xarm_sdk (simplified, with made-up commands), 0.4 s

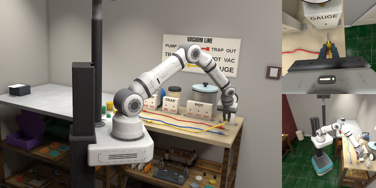R 722 271 60, 24 31 -92, 78 -63 -1, 16. Base. Camera -162 -1274 636, 21 95 -25, 98 -20 4
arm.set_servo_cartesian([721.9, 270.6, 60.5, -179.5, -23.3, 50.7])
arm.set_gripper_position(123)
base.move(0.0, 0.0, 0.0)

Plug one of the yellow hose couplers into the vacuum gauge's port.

arm.set_servo_cartesian([723.5, 275.9, 58.8, -179.6, -23.4, 50.7])
arm.set_gripper_position(3)
